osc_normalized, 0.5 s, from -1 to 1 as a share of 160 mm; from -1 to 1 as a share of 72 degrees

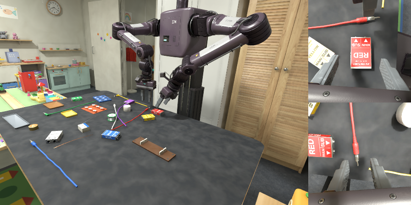R 320 34 72, -6 -5 -100, 50 -87 1, 35. L 290 149 72, 16 -48 -86, -96 -27 -3, 70. Base. Camera 863 862 402, -56 -76 -33, -81 58 3

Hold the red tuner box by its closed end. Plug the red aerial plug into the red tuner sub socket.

[-0.002, 0.051, -0.062, -0.007, 0.016, 0.003, 0.36, -0.039, 0.073, -0.086, -0.023, 0.013, 0.053, -0.27, 0.000, 0.000, 0.000]
